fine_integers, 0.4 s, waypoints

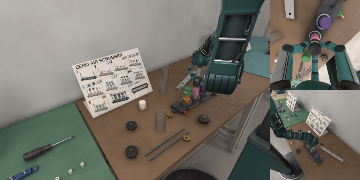R 281 -214 938, 0 1 -100, -100 2 0, 32, tips 0 -26 152, 21 12 152, -21 12 152. Base. Camera -113 436 1336, 72 -45 -53, -57 -82 -8
28144,-21410,93828,-21944,22404,79,3245,0,-2567,15180,2084,1203,15230,-2066,1193,15232,0,0,0

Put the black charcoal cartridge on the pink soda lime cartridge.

28138,-21422,92721,-21981,22466,51,1746,0,-1588,14841,782,402,14630,-674,355,14593,0,3,5
